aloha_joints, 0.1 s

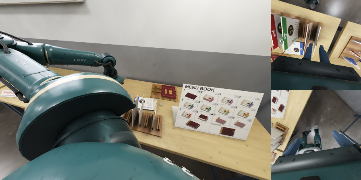R joints 139 43 -108 106 -52 97 -121, 375 -182 457, 0 0 -100, 0 -100 0, 110. L joints 65 130 -78 133 -83 73 -133, 175 479 231, 1 -1 -100, -69 72 -2, 23. Torso joints 485. Base. Head 59 40. Camera 73 73 603, 40 65 -64, 86 -52 0
[1.129, 2.271, -1.367, 2.318, -1.444, 1.270, -2.320, 0.21, 2.431, 0.759, -1.894, 1.856, -0.911, 1.692, -2.105, 1.00, 0.485, 0.000, 0.000, 0.000, 1.026, 0.700]

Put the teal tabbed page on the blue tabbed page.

[1.112, 2.246, -1.415, 2.309, -1.488, 1.226, -2.307, 0.17, 2.431, 0.758, -1.894, 1.856, -0.910, 1.692, -2.105, 1.00, 0.485, 0.000, 0.000, 0.000, 1.024, 0.700]
